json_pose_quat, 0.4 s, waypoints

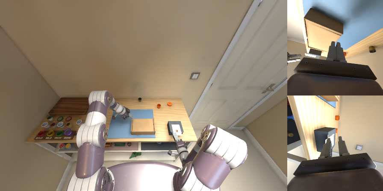R 379 -255 120, 95 10 -30, 27 23 94, 24. L 544 114 141, 13 -47 -87, 96 27 0, 5. Base. Camera 27 -2 908, 72 0 -69, 0 -100 0
{"right": {"position": [0.379, -0.255, 0.120], "rotation": [0.439, 0.476, 0.649, 0.400], "gripper": 0.024}, "left": {"position": [0.544, 0.114, 0.141], "rotation": [0.203, 0.586, 0.769, -0.153], "gripper": 0.005}, "base": [0.000, 0.000, 0.000]}

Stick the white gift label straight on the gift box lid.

{"right": {"position": [0.364, -0.304, 0.118], "rotation": [0.461, 0.540, 0.541, 0.450]}, "left": {"gripper": 0.007}}
